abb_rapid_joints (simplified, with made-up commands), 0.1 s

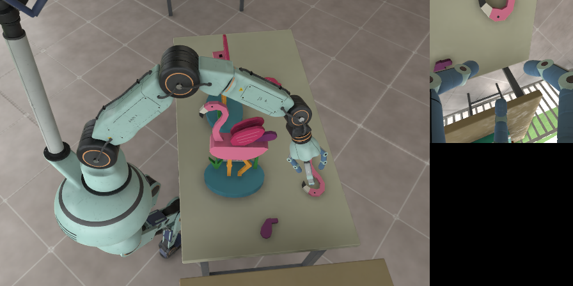R joints 49 33 82 -16 41 47, 353 -537 198, -3 -44 -90, 11 -89 43, 64, tips 0 -40 146, 35 20 146, -35 19 146. Torso joints 187. Base. Camera -250 -648 1201, 41 36 -84, 64 -77 -1
MoveAbsJ [49.1,32.9,81.8,-16.0,41.0,47.2], v10, fine, tool0;
g_MoveTo 64.0;
Set_thumb [0.0,-40.1,146.2];
Set_index [34.7,19.8,146.3];
Set_middle [-34.8,19.5,146.3];
Set_torso [186.6];
Set_base [0.0,0.0,0.0];

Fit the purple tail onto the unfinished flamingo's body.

MoveAbsJ [52.9,34.5,82.3,-9.7,41.0,47.8], v300, fine, tool0;
g_MoveTo 64.1;
Set_thumb [0.0,-40.4,146.3];
Set_index [35.1,19.9,146.3];
Set_middle [-35.1,19.6,146.4];
Set_base [0.1,0.0,0.0];
